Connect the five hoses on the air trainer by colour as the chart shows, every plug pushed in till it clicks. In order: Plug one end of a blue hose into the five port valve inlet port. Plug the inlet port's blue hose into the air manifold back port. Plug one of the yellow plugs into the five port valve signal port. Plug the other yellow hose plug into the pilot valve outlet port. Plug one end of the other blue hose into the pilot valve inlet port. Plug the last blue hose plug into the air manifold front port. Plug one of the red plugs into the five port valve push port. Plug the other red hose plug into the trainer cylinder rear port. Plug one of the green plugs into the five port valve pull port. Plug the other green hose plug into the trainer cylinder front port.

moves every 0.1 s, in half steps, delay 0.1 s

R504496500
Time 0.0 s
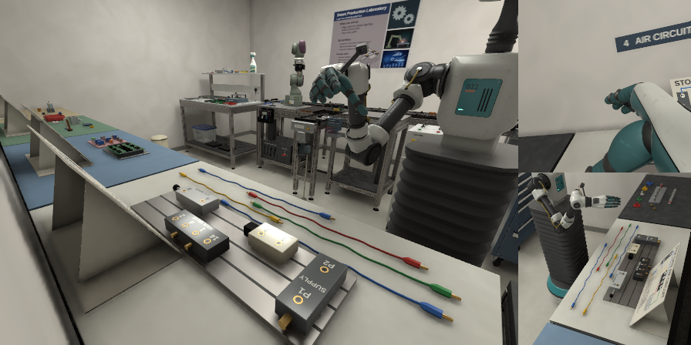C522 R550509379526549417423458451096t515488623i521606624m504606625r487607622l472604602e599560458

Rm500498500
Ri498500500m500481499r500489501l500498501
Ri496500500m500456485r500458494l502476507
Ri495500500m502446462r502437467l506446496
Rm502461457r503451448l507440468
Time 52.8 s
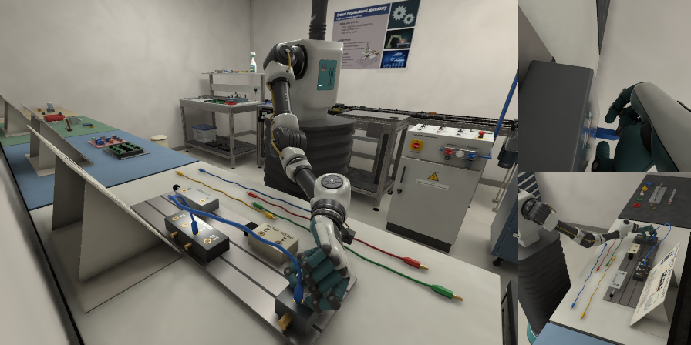C522 R518579317426551457540483410013t515527607i517567608m507543570r490541560l478540554e526548436

Rr500500504
R504490506r500500502l500500502
R520474514m500500501r500500502
R538456527499500497500r500500502
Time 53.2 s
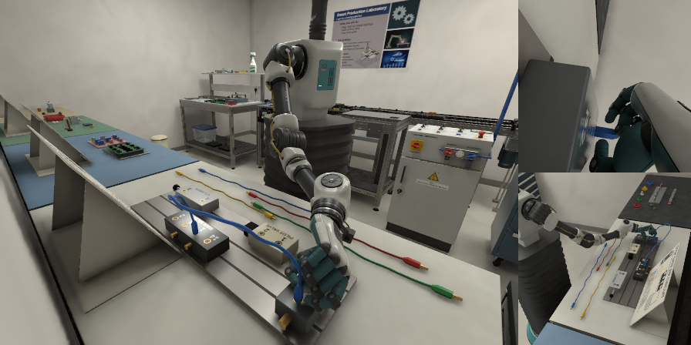C522 R519578318426551457540483410012t517528606i517567608m506543573r490541564l478539558e527549437

R557442544493504486500l501500502
R564438558489508475500
R559440567487510466500
R551446570489510462500
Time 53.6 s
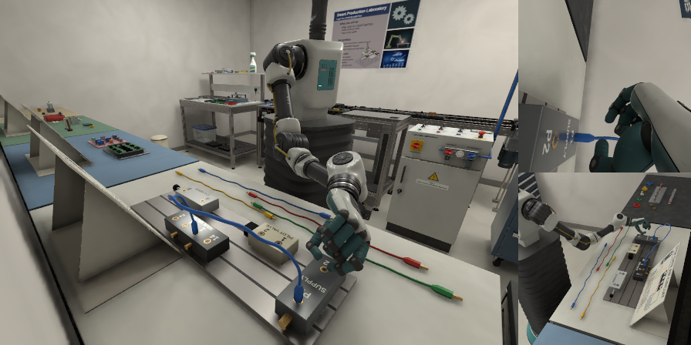C522 R531567328432560457533472410012t517528606i517567608m506543574r490541566l479539559e531555445

R539454573492510461500
R532460574493510462500
R518470575495510463500
R504480572498512462500
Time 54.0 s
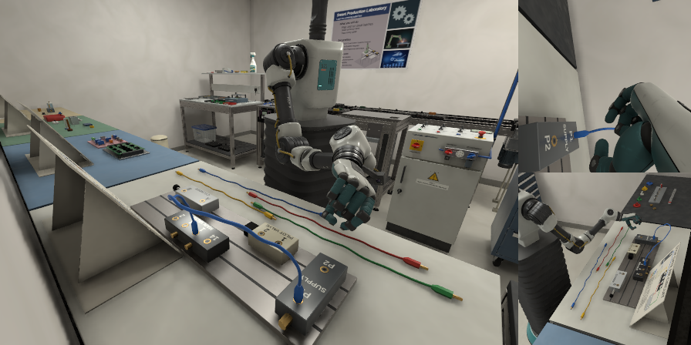C522 R538560342448573457519460410012t517528606i517567608m506543574r490541566l479539559e533560455

R488492569500512462500
R478502567500514462500
R470512565500516462500
R465516566502516463500
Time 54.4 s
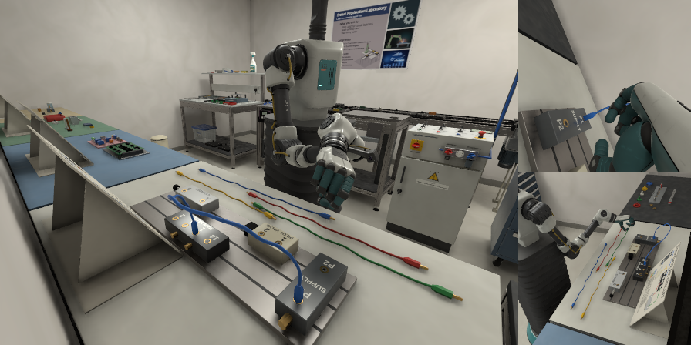C522 R535561356465585460499457410012t517528606i517567608m506543574r490541566l479539559e527564464

R462522564503518464500
R457524564503520464500
R454528562505520465500
R451530563504520467500
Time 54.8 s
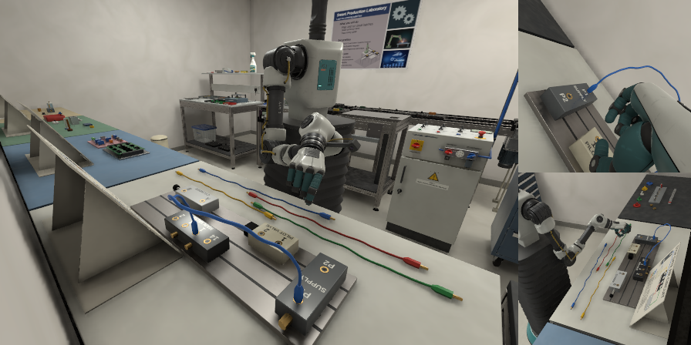C522 R527567368483592465477462410012t517528606i517567608m506543574r490541566l479539559e514567474

R449532562506522468500
R448532564508524468500
R448530564510524469500
R449528567511524472500
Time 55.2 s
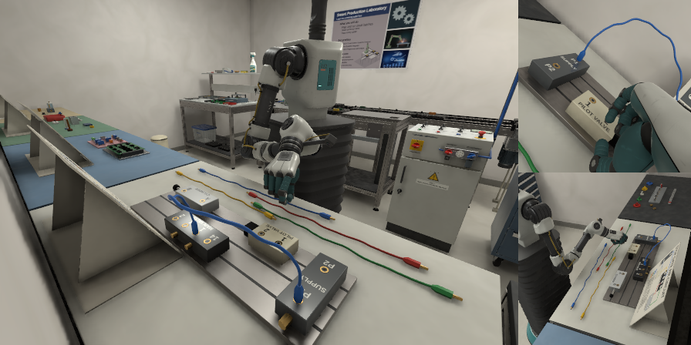C522 R517574381499596471456473414012t517528606i517567608m506543574r490541566l479539559e493564483

R454524567512526475500
R456520568512526475500
R463516562515522478500
R465512557515520483500
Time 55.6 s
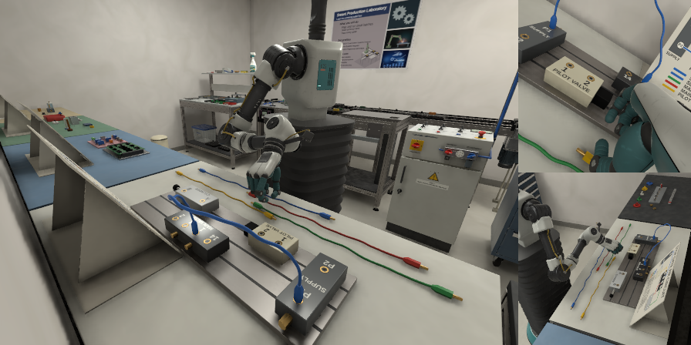C522 R508579395512597477439489421012t517528606i517567608m506543574r490541566l479539559e471551489

R473508540513514491500
R482504525509508495500
R493500510505504498500
hold
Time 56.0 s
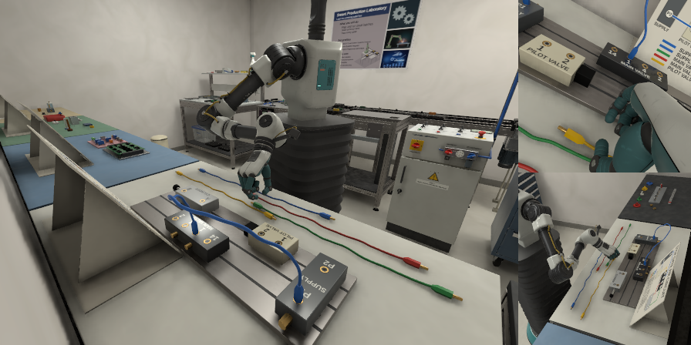C522 R504580401516597482433497426012t517528606i517567608m506543574r490541566l479539559e456536486

hold
hold
hold
R504500500
R506502496
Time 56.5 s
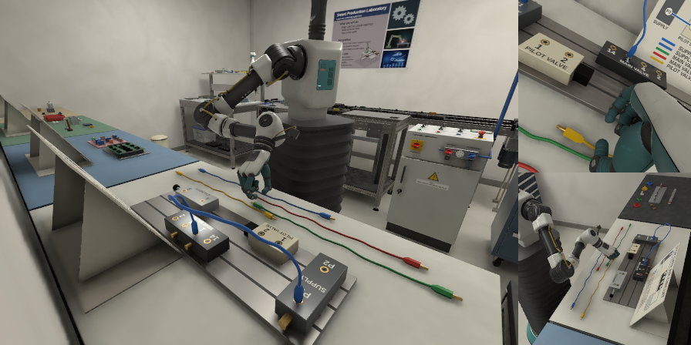C522 R504580402516597483433498426012t517528606i517567608m506543574r490541566l479539559e456536485

hold
R506500496
hold
hold
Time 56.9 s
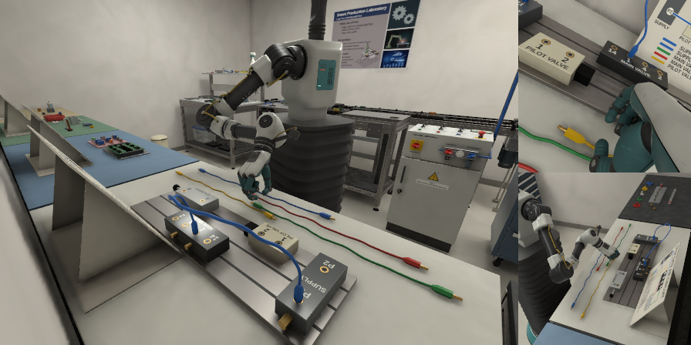C522 R504580401516597483433498426012t517528606i517567608m506543574r490541566l479539559e457538486

R505500498501500498500
R511508494495502491500
R516520490489504482500
R521534488485506475500
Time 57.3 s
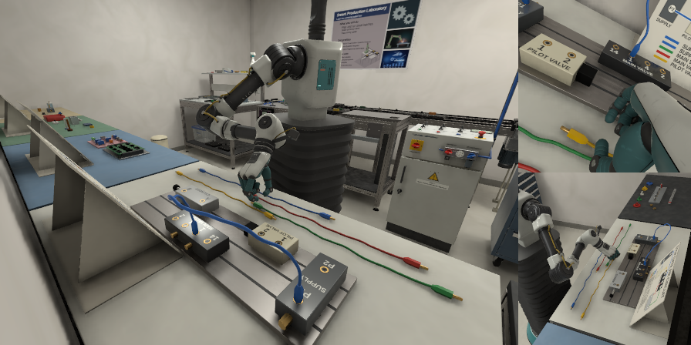C522 R505582400521596479432499427012t517528606i517567608m506543574r490541566l479539559e458539488

R522540486485504475500
R520542485490504484500
R515536487
R507526490
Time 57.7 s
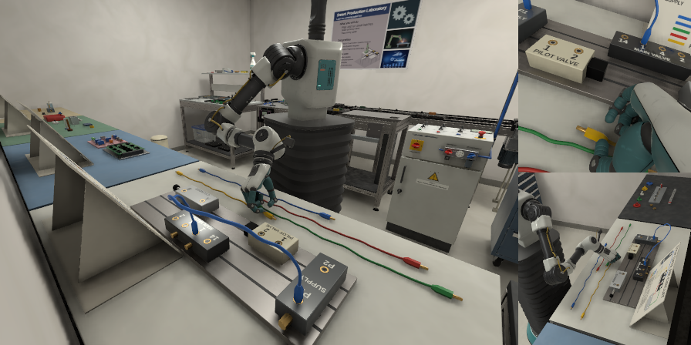C522 R509590397531591472430502428012t517528606i517567608m506543574r490541566l479539559e466548495

R501514494
R498508495
R497506497
R499506497
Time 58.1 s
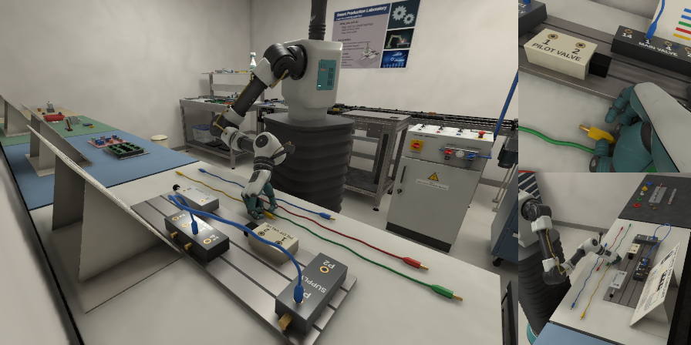C522 R508593396531591472430502428012t517528606i517567608m506543574r490541566l479539559e467549495

R503506499
hold
hold
Rt501499501
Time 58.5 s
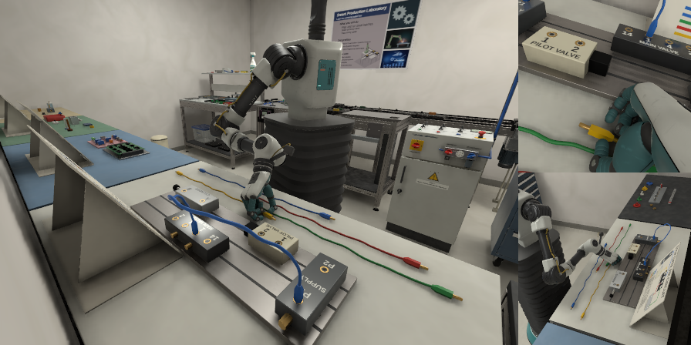C522 R508594396531591472430502428012t517528606i517567608m506543574r490541566l479539559e468549496

hold
hold
R503500499t500504501i500495500
Rt500505500
R503500499500500500500i501495500
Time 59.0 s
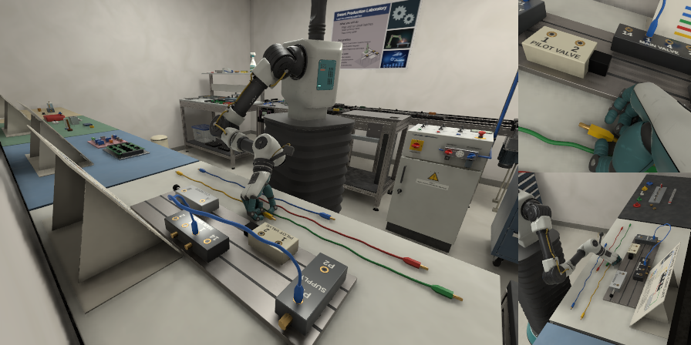C522 R508594396531591472430502428008t518530607i518563608m506543574r490541566l479539559e468549496

Ri501495500
Ri501495500
Rt499502500i500495500
Rt500499500i500499499
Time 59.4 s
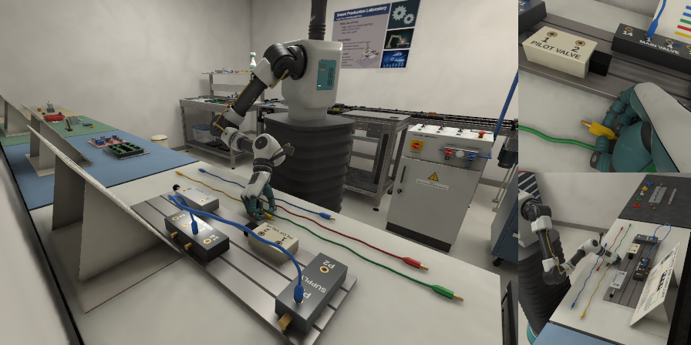C522 R508594396532591472430502428004t518532606i519558608m506543574r490541566l479539559e468549495

Rt500503499i501496498m500501499r500500499l500500499
Rt500507497i501493496m500500497r500500497l500500497
Rt500508497i501492496m500500497
Rt500508497m500500497r500500497l501500497
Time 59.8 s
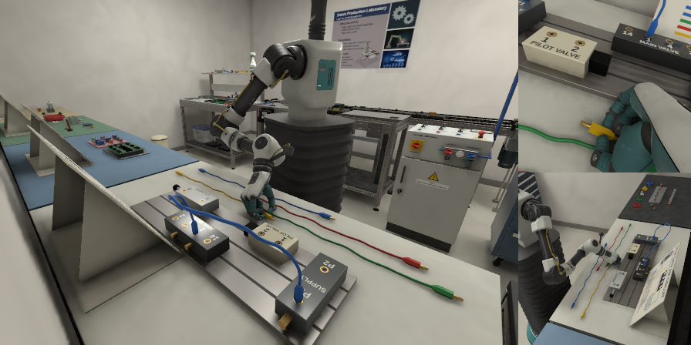C522 R508594396532591472430502428002t518533606i518557607m506543571r490541563l479539557e468549495

Rt500504498i501495498m500500497r500500497
Rt500503499i501496499m500500497l500501498
Rr500501498
hold
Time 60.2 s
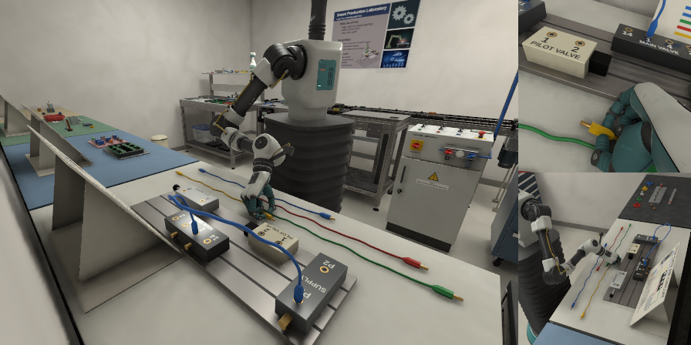C522 R508594396531591472430502428002t518533606i519557608m506543567r490541560l479540554e467549495

hold
R501484498501500503500t499504498i500495498m500500501r500500501l500500501
R498456499499500506500m500500502r500499502l500499502
R488436497500498515500t500504498m500500503
R478438496500498529500t500505498i501494497
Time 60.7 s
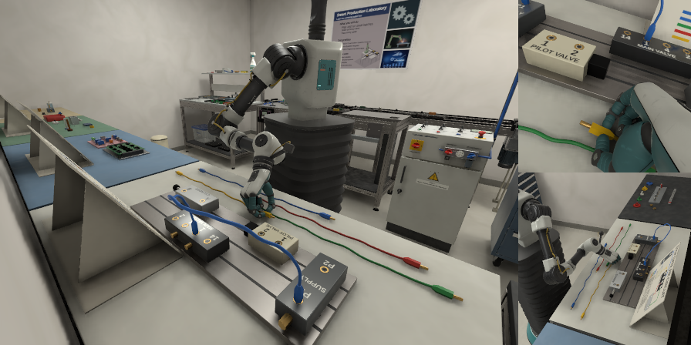C522 R507589396529591472430500428001t518534606i518557608m506543569r490541561l478540556e462544492

R469446497502498538500
R465450499505500542500t500506497i501493497
R464452497507500543500
R464458492509498542500t501508496i502492495m500500499
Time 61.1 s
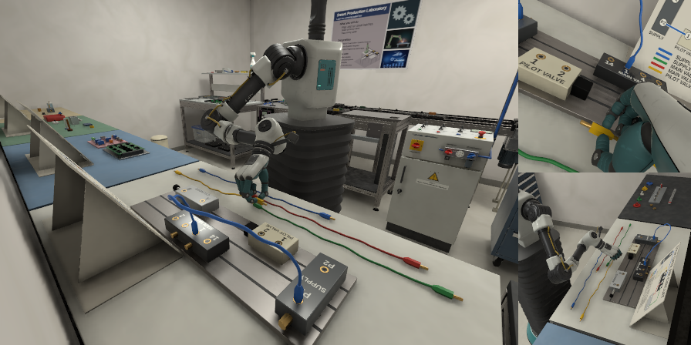C522 R499578395506596474433484427001t518534606i518557608m506543570r490540562l478539556e461543486

R464462488510496540500t501509496i502491495
R462468482514494537500
R462470478518494537500t501510495i502490494m500501499r500501499l501501499
R463470474520492538500i502489494m500501498r500501498l501501498
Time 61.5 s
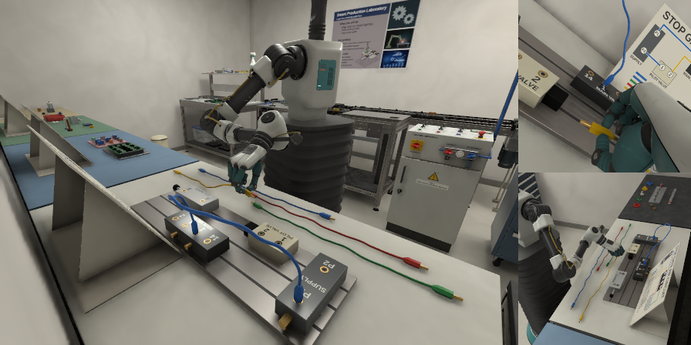C522 R490572393480596482441474424001t518534606i519557609m506543569r490541562l478539556e461541479

R464468472521492536500t501511494i501488493m500500497r500500497
R461468471522492534500t501512494m500500497r499501498l500501498
R459466470523492532500i498488492
R457464469525492531500t502513493i498487492r500501498
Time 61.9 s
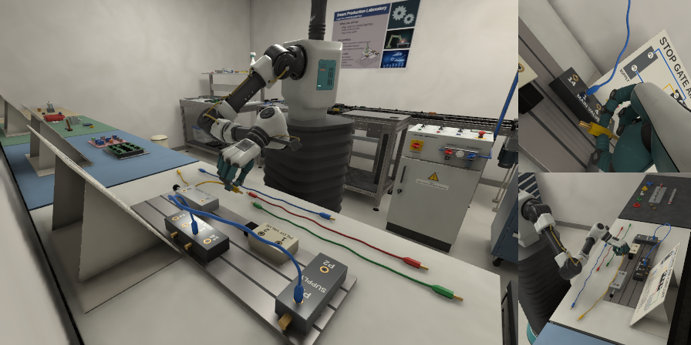C522 R481566388458591495452473416001t518534607i523556609m506544566r490542559l479541553e460538471

R456462466527494532500t502514492i498487491m500501499l500500499
R453460463528494530500
R452462456529494527500t502515491i502486490m500500498r500501499l500500499
R447464447530494525500t502516491i503485490m500500499
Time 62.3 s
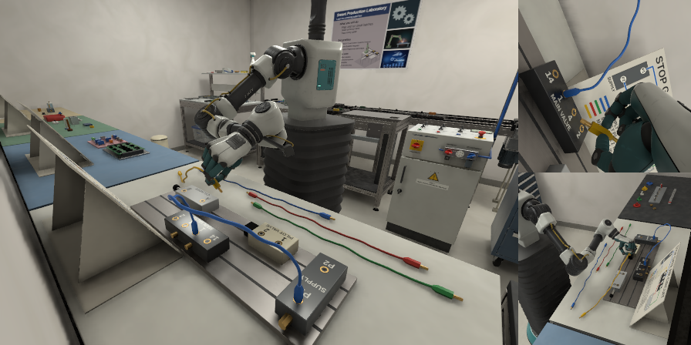C522 R470558382440580509461481410002t518534607i519556609m506545565r490542557l478541552e461535462

R456486433529492518500
R473514419524490511500t502517490m500500501
R504542414518486504500i504484489r500499501l501500501
R538558418512482499500t502518489m500500501
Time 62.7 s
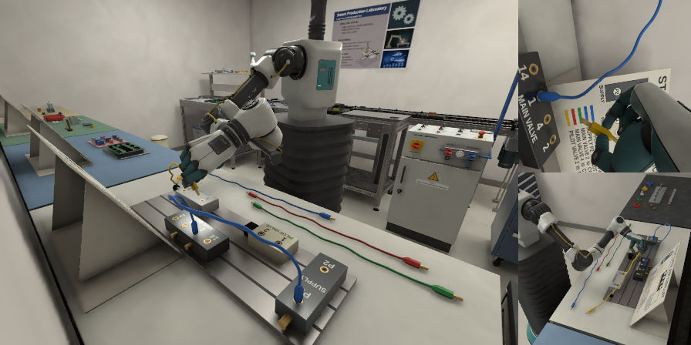C522 R462557368432571520467495406001t518534607i518556609m506545564r490543557l478541552e476543452

R557558434506482496500i504483488m500500501
R559546452502484496500t502520488i504482487
R544528472499488497500
R523510489t502521487i504481486
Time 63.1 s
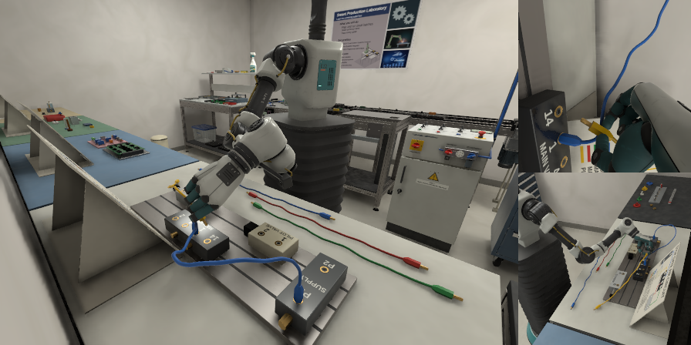C522 R472568356432571516477501403001t518534607i519556609m506544565r490542558l479541553e492550447

R507500499t502518489i504482488m500500499r499501499l500500499
Rt501514492i503486491m500501498r499501498l500501498
hold
hold
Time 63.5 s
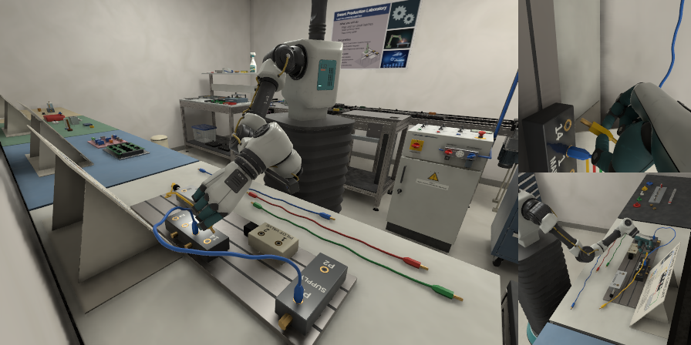C522 R473569354432572515479500402002t518534607i518556609m506545564r490543557l478542551e493550447

Rm500500499
R500494504
R499494506
hold
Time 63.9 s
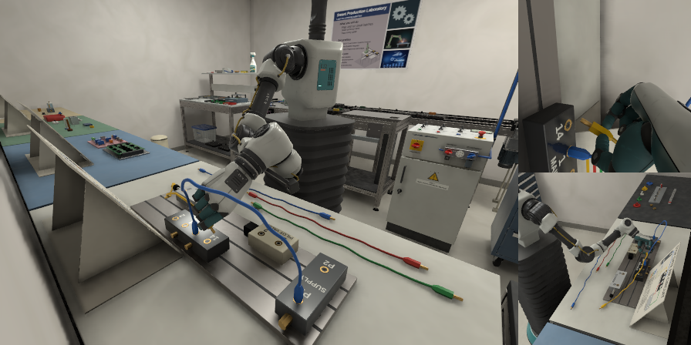C522 R473569355432572515479500402002t518534607i518556609m506545563r490543556l478542551e492550447

hold
hold
hold
hold
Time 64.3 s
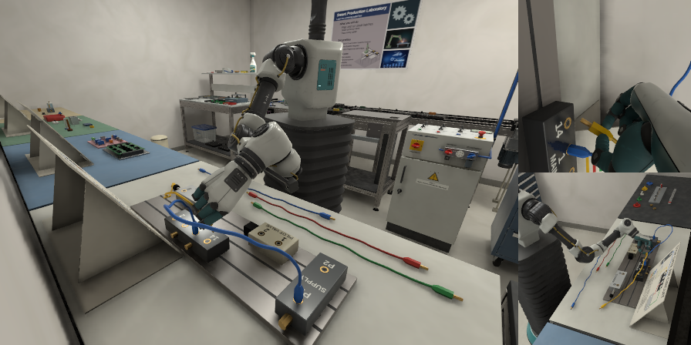C522 R473569355432572515479500402002t518534607i518556609m506545563r490543556l478542551e492550447

hold
hold
R482506505
R465516508
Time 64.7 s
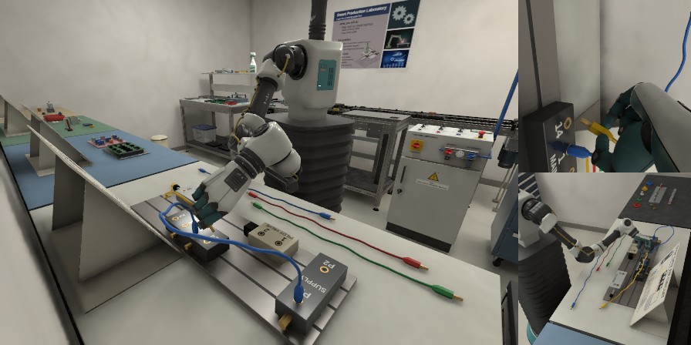C522 R473569355432572515479500402002t518534607i518556609m506545563r490543556l478542551e491550448

R463524509
R477526507499500497500
R489520504
R497510501500500500500
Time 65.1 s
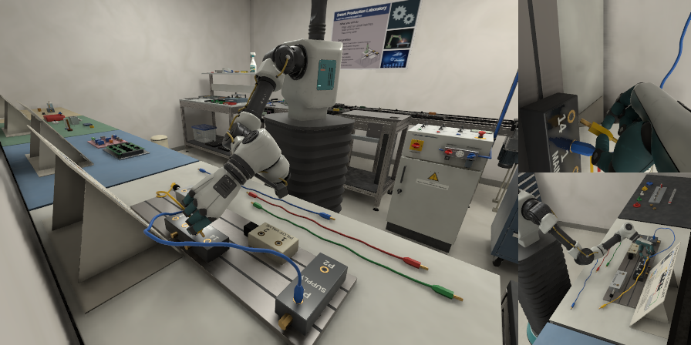C522 R466574356433572515479500402002t518534607i518556609m506545563r490543556l478542551e487549450

R502504501
R504502502
hold
Rt502517490i504484489
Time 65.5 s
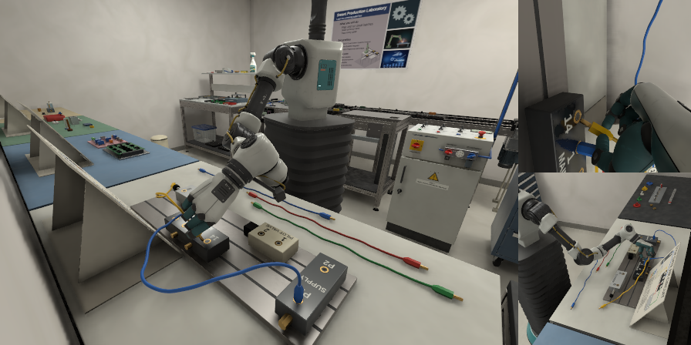C522 R466575356432572515479500402002t518534607i518556609m506545563r490543556l478542551e487549450

R501500503t502519488i504482487
Rt502522486i505480485
Rt503524484i506478483
Rt503526482i506476480
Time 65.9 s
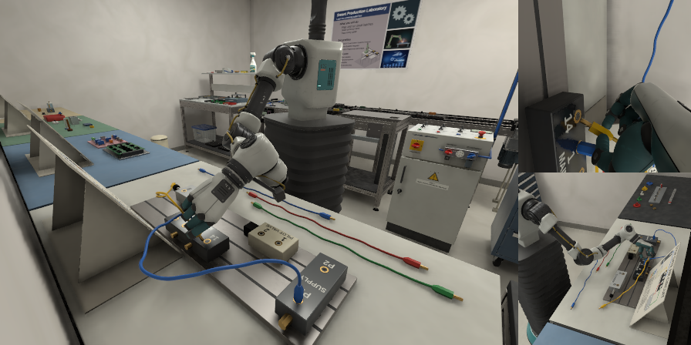C522 R466575356432572514479500402002t518534607i518556609m506545563r490543556l478542551e487549450

Rt503527481i506475479
hold
hold
hold
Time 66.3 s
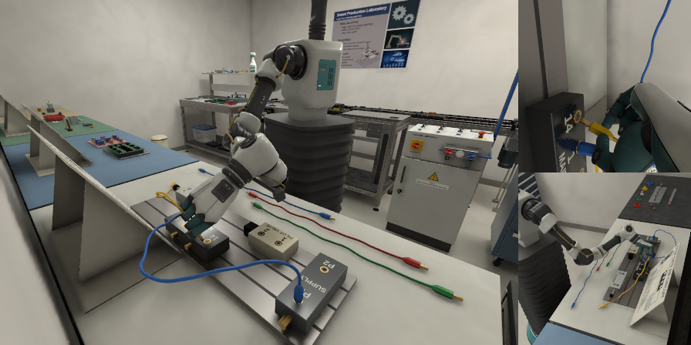C522 R466575356432572514479500402001t518535607i519556609m506545563r490543556l478542551e487549450

hold
R504500502501500503500
R507502503501500507500
R512504503502500510500
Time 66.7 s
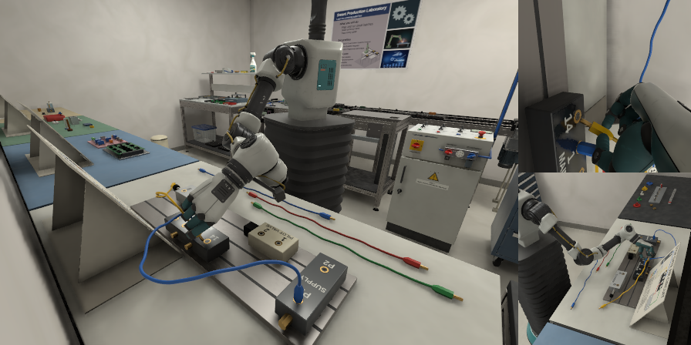C522 R466575356431571515479500402001t518535607i519557609m506545563r490543556l478542551e488550450

R513504501504500511500
R513504501503500512500
R511504501503500512500
R511506501502500510500
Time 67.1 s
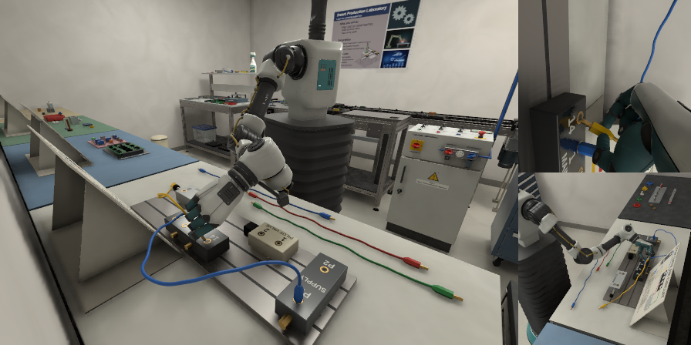C522 R468575356426566516479499402001t517535607i519557609m506545563r490543556l478542551e493552449

R511508501
R511508501
R511510501
R513508501
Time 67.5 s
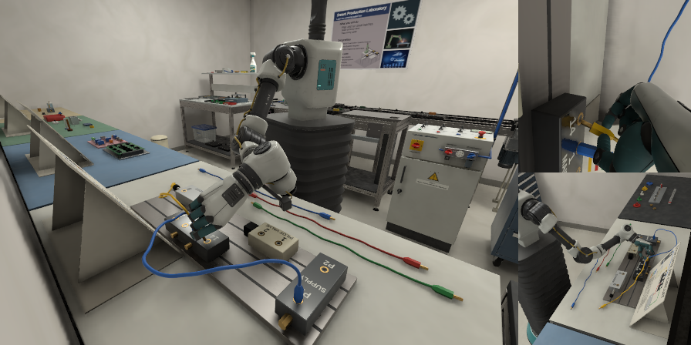C522 R469575356424563516479499402001t516535607i518557609m506545563r490543556l478542551e495552449

R513508501
R511506501
R506502501
R505502503
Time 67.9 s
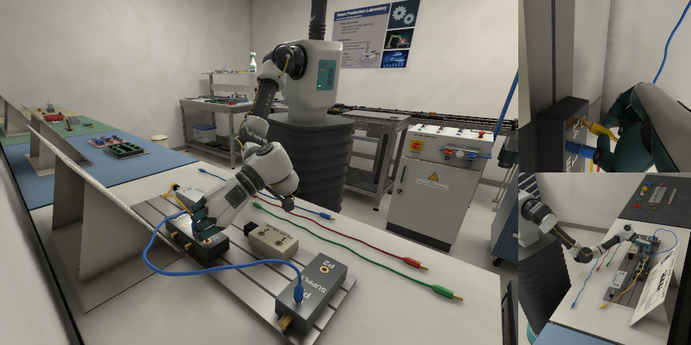C522 R470575355424563516479499402001t517535607i518557609m506545563r490543556l478542551e496552449

hold
hold
hold
R505504503
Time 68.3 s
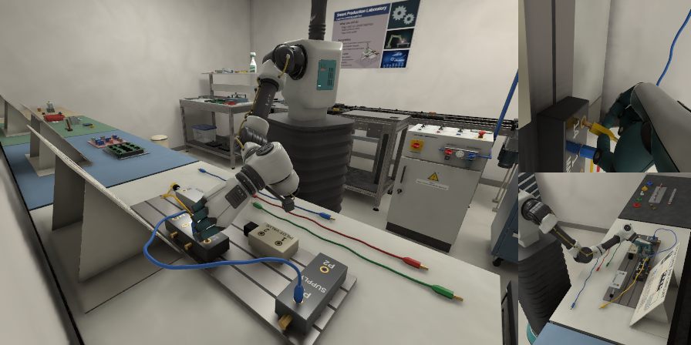C522 R470575356424563516479499402001t517535607i518557609m506545563r490543556l478542551e496552449

R506506501
R504506500
hold
hold
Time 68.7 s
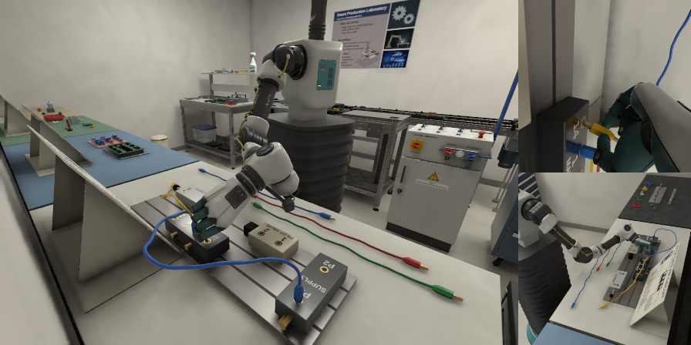C522 R470575355424563516479499402001t517535607i518557609m506545563r490543556l478542551e496552449

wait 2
R506506501t505525482i506475480
Rt505523484i505477482
R509504500t505522486i505479484
Rt505521487i505480485
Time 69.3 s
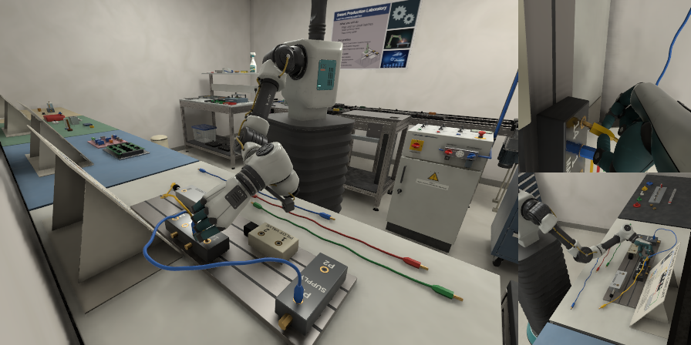C522 R470575355424563516479499402001t517535607i518557609m506545563r490543556l478542551e496552449

R512506499t504520487
R514506498t504519488i504481486
R516506499
R516504499
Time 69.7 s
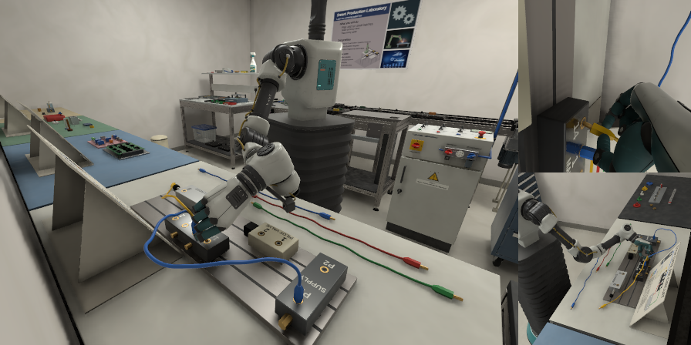C522 R471575355424563516479499402001t516535607i518557610m506545563r490543556l478542551e497553448

R516506499t505518489i504481486
R519506498
R518506499
R516506499
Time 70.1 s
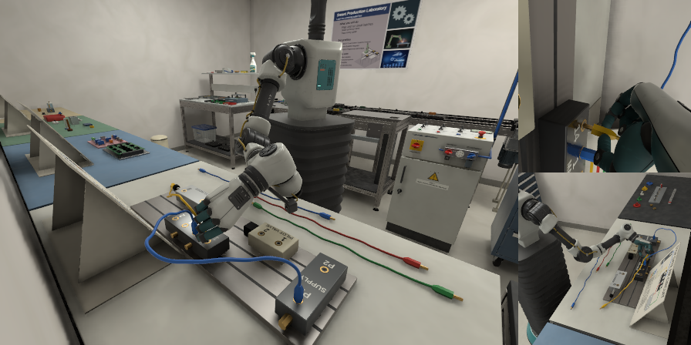C522 R472575355424563516479499402002t516535607i518557610m506545563r490543556l478542551e499553448

hold
hold
hold
hold
